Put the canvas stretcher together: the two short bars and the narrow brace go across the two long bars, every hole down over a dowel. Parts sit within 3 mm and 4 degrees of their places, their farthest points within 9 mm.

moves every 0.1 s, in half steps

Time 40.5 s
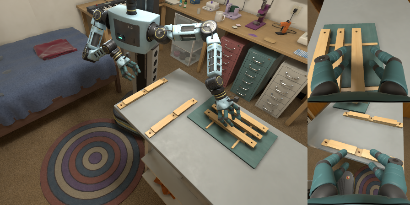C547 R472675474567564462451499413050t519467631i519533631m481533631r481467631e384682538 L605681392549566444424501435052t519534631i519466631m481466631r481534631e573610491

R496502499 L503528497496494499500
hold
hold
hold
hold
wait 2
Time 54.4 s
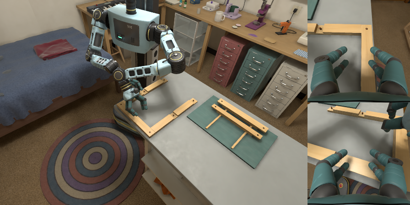C547 R476693453570560461451500413050t519467631i519533631m481533631r481467631e392682533 L483688413547572449427500432052t519534631i519466631m481466631r481533631e528632448

R499504498 L516488477
R494470499501502502500r500490501 L535474457500502500500
R484436500500506500500m500502501e502488482 L554464439
R448426501498512500500m500501500r500500499e483490494 L574466428498508500500
R409444500500522500500m500500499r500506499e466496512 L588478421497510497500
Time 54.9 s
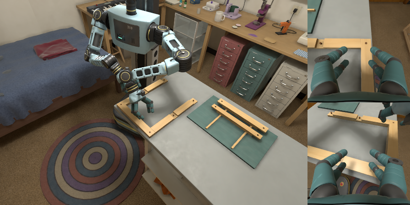C547 R471684453567562459447500415050t519467631i519533631m481534632r481460632e390680531 L493682402546572448425500434051t519534631i519466631m481467631r481533631e536629450

R383468497500528500500r500507499e452500527 L595492417495514497500
R371482496502530500500r500506499e448502536 L598500413495516497500
R367490496502532500500e449502539 L600504414497516497500
R365492495501532502500e450500541 L602504414497516497500
R365494497501534502500e453498540 L602504414495516497500
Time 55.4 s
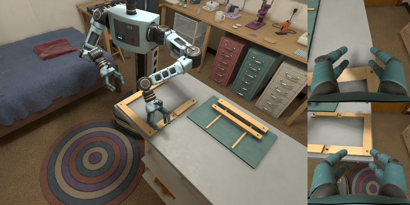C547 R444679452556562445430500429050t519467631i519533631m481533631r481467631e378681540 L514682383541570442419500442051t519534631i519467631m481467631r481533631e550628457

R365494497501534502500e455496540 L602504414495518497500
R365494495502534500500e459494539 L602504414495518497500
R365492495502534500500e462490536 L602504414495518497500
R365492495502532500500e465488534 L602506414497516497500
R367494496501532502500e467488533 L602506414497516497500
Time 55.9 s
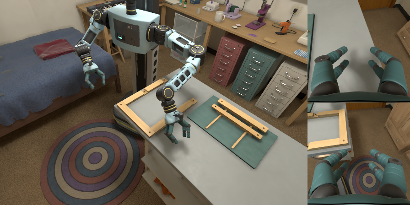C547 R416676452541563434415501448050t519467631i519533631m481533631r481467631e368679550 L536682365535568436412500452051t519534631i519467631m481467631r481533631e556629462

R371494496501532502500e470488528 L597504417494516499500
R379494496501530502500e473488524 L590504421494516499500
R402496496502524500500 L571502437494512499500
R429500497502516500500 L550502455497508497500
R459502498500510500500 L527502476
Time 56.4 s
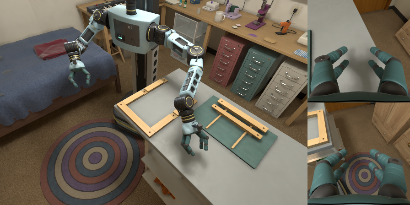C547 R395675451528564429407500464050t519467631i519533631m481533631r481467631e362676556 L552682351530566431408500460051t519534631i519467631m481467631r481533631e554629461

L511502488
L501502496498502500500
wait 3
R496504499
hold
L495500503
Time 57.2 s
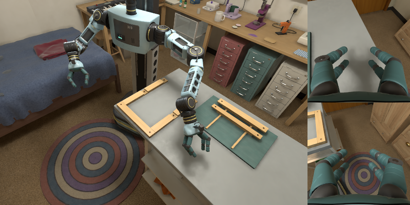C547 R394675452527564428406500465050t519467631i519533631m481533631r481467631e362676557 L553682350529565430408500461051t519534631i519467631m481467631r481533631e554630460

R496506499
L495500503
hold
hold
hold
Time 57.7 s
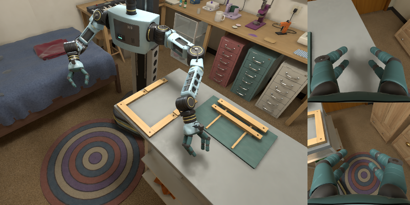C547 R394675452527564428406500465050t519467631i519533631m481533631r481467631e362676557 L553682351529565430408500461051t519534631i519467631m481467631r481533631e554629461

B498500503
B492501514
B482502530
B472503546
B464503557
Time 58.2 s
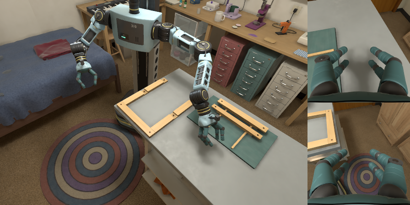C547 R411675452535564431411500455050t519467631i519533631m481533631r481467631e366676554 L580682368537566434413500451051t519534631i519467631m481467631r481533631e567629475

B460503563
B461502563
B465502558
B472502548
B480502533
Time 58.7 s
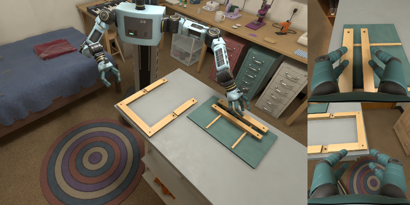C547 R443676458549564440422500437050t519467631i519533631m481533631r481467631e380676549 L626682413550565443425500434051t519534631i519467631m481467631r481533631e593630516

B491501515
hold
hold
hold
hold
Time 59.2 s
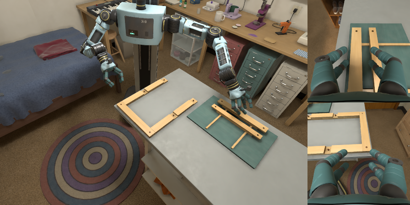C547 R446676458549564441423500436050t519467631i519533631m481533631r481467631e382676548 L629683415551566444426500433051t519534631i519467631m481467631r481533631e595630521

hold
hold
hold
hold
hold
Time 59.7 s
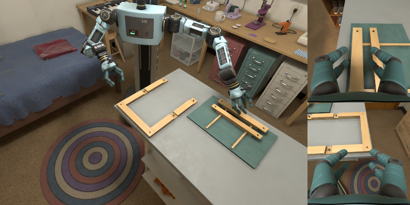C547 R446676459549564441423500436050t519467631i519533631m481533631r481467631e382676548 L629682415551566444426500433051t519534631i519467631m481467631r481533631e595630521

hold
L503508503
L508518502
L508532500
L506540500
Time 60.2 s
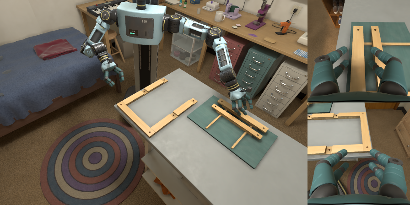C547 R446676459549564441423500436050t519467631i519533631m481533631r481467631e382676548 L631686415551566444426500433051t519534631i519467631m481467631r481533631e595630520

L504540501
L501532502500500500500
L499520504
hold
hold
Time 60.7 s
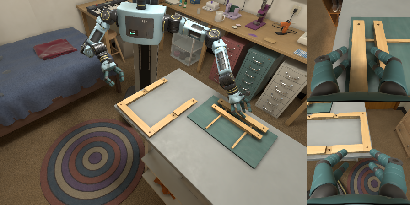C547 R446676459549564441423500436050t519467631i519533631m481533631r481467631e382676548 L631692415551566444426500433051t519534631i519467631m481467631r481533631e594632519

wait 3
L500496502
L501494504
L501492504
hold
L499494504
hold
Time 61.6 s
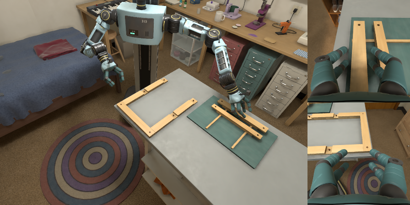C547 R446676459549564441423500436050t519467631i519533631m481533631r481467631e382676548 L632691416551566444426500433051t519534631i519467631m481467631r481533631e594632519

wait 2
L498500501
L498502500
hold
L498500501
hold
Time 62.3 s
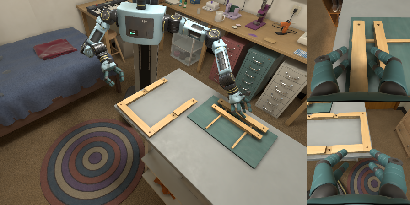C547 R446676459549564441423500436050t519467631i519533631m481533631r481467631e382676548 L632692415551566444426500433051t519534631i519467631m481467631r481533631e594632519

hold
Lm500512500r500488500
L498498501m500510501r500490501
Lm500510501r500490501
Lm500510501r500491501
Lr500490501
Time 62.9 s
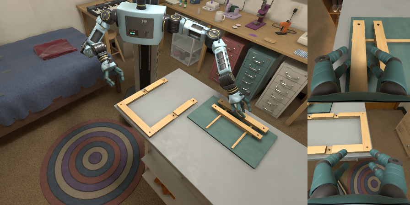C547 R446676459549564441423500436050t519467631i519533631m481533631r481467631e382676548 L631692415551566444426500433051t519534631i519467631m481474633r481526633e594632519

Lm500512500r500488500
Lm500512499
Lm500512498r500488498
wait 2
L500492502
L500480502
L500460502
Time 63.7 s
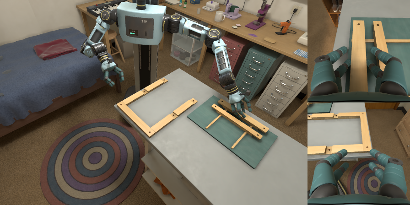C547 R446676459549564441423500436050t519467631i519533631m481533631r481467631e382676548 L631691415551566444426500433051t519534631i519467631m481474635r481526635e594632519

L499444504
L497444503
L497456503
L500474502
hold
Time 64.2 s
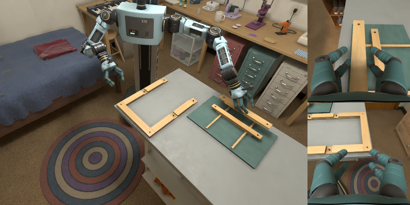C547 R446676459549564441423500436050t519467631i519533631m481533631r481467631e382676548 L631682415550566444426500433051t519534631i519467631m481474635r481526635e595630521

L500494502
hold
hold
L485496511
L470496519
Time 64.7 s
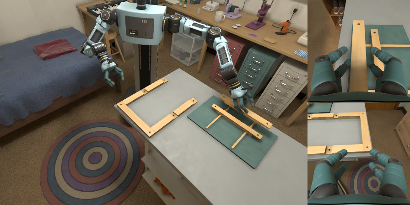C547 R446676459549564441423500436050t519467631i519533631m481533631r481467631e382676548 L630681416551566444426500433051t519534631i519467631m481474635r481526635e596630521

L446496534
L424496549
L404496561
L395496566
L390496569
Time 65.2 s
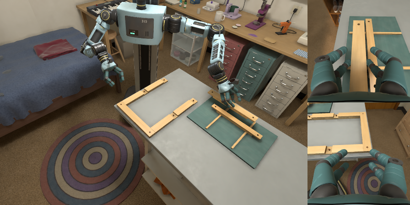C547 R446676459549564441423500436050t519467631i519533631m481533631r481467631e382676548 L613681427551565444426500433051t519534631i519467631m481474635r481526635e600629530

L387496571
L387496571501500502500
L387498571
L387498571
R500500500 L387498571
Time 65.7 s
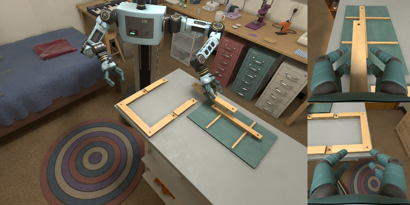C547 R446676459549564441423500436050t519467631i519533631m481533631r481467631e382676548 L590681442550566444426500433051t519534631i519467631m481474635r481526635e602629536

R504508483 L387498571
R512520462 L387498571
R518532436 L387498571
R525542416 L387498571e485500455
R528548406e535494466 L387500571e477498443
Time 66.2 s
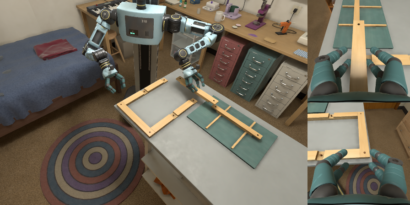C547 R450682447549564441423501436050t519467631i519533631m481533631r481467631e387676542 L567680456550566444426499433051t519534631i519467631m481474635r481526635e601630532

R529552410e558494449 L387498571e470498431
R520550435 L389502571502500500500e462504422
R511546464 L395506566e453506416
R503538486 L419528552e454510427
R499534498 L448548534e464518448
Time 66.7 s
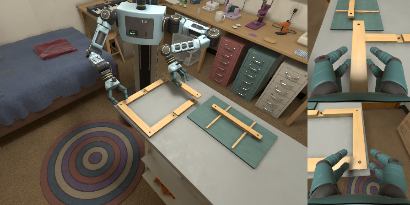C547 R453692436549564441423500436050t519467631i519533631m481533631r481467631e395676536 L546683469550566444426499433051t519534631i519467631m481474635r481526635e593631517

R500532500 L475552518
R500530502 L490542508
R500528502 L497524503
Rr500499501 L498512500
Rr500498502
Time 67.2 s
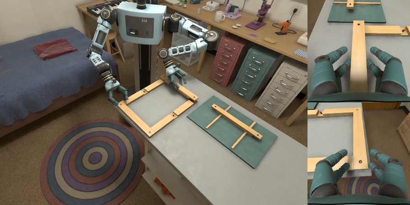C547 R453693436551563441423502436050t519467631i519533631m481533631r481469629e395677536 L544690471550566444426500433051t519534631i519467631m481474635r481526635e589634513

hold
R498526500r500497503
hold
Rr500497503
L499500498
L499502496
